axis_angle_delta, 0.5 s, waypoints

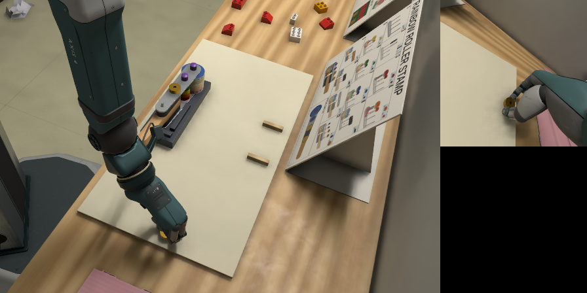R 350 -427 24, 0 1 -100, 54 -84 -1, 11, tips 15 28 124, 15 65 125, 7 44 69. Base. Camera 289 -805 763, 22 59 -78, 97 -24 10

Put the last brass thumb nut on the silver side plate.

position: 0.2 1.0 1.9; rotation: 0.03 0.02 1.00 1.0; gripper: 0.0; thumb: 0.1 2.0 -0.5; index: 0.2 -1.9 -0.6; middle: 0.0 0.0 -0.5
base: 0.0 0.0 0.0
